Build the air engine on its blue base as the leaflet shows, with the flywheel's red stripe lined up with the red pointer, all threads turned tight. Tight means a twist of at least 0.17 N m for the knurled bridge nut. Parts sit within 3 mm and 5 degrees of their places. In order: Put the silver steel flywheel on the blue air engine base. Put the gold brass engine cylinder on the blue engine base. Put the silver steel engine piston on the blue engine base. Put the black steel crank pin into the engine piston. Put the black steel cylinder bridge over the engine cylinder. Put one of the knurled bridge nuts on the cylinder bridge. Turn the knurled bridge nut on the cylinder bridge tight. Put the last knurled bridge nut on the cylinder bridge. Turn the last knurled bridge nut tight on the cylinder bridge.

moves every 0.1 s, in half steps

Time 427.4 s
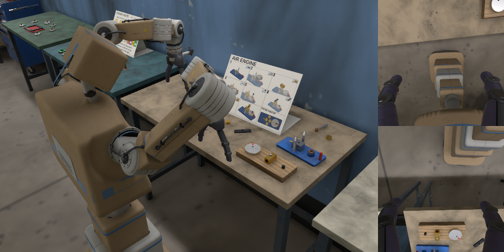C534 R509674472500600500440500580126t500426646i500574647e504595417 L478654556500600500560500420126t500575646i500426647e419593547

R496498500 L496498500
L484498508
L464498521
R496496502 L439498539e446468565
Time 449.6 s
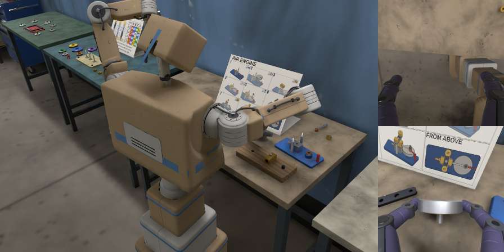C534 R568727563535559572590500456063t500459646i500539647e588646493 L451655617500600500574500433126t500575646i500426647e402588592

R497502493t500513498i500480496
R495500489
R495498489t500512499i500481497
R495498489
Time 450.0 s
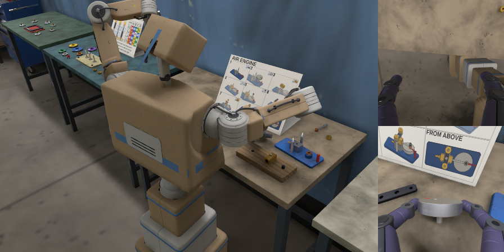C534 R567728562535559573590500456064t500458646i500539647e588647493 L451655617500600500574500433126t500575646i500426647e402588591

R495500489i500482497
R495500489
R496500491
R497500493
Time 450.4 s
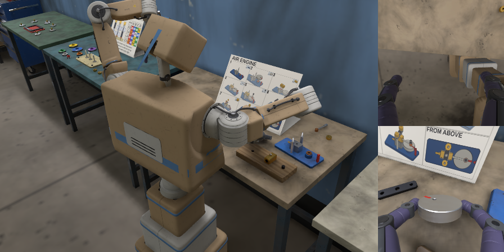C534 R567728560535559573590500456064t500458646i500539647e588647493 L451655617500600500574500433126t500575646i500426647e402588592

R497500493
hold
R499496498
hold
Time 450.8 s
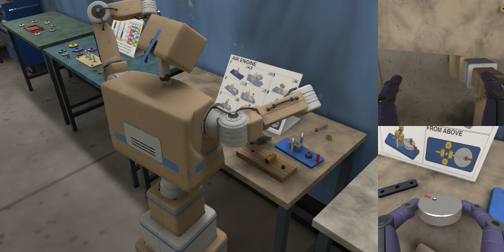C534 R566729559535559573590500456064t500458646i500539647e588647494 L451655617500600500574500433126t500575646i500426647e402588592

hold
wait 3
R501498497
hold
hold
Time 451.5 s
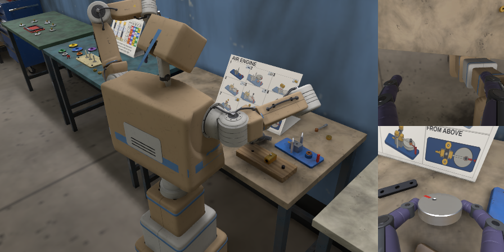C534 R566729560535559573590501456064t500458646i500539647e588647494 L451655617500600500574500433126t500575646i500426647e402588592

Rt500509499i500487498
Rt500503500i500496500
Rt500499500i500501500
Rt500497500i500503500
Rt500495500i500505500
R499500498t500492500i500510500
Rt500495500i500508500
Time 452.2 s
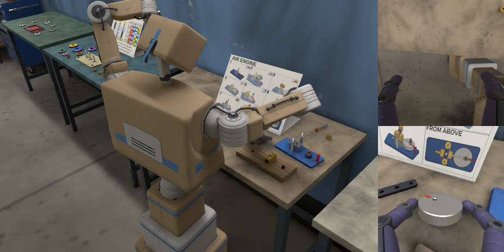C534 R567729560535559573590500456076t500452646i500545647e588647494 L451655617500600500574500433126t500575646i500426647e402588592

R499498498t500498500i500505500
Rt500501500i500501500
hold
R497498499498500501500
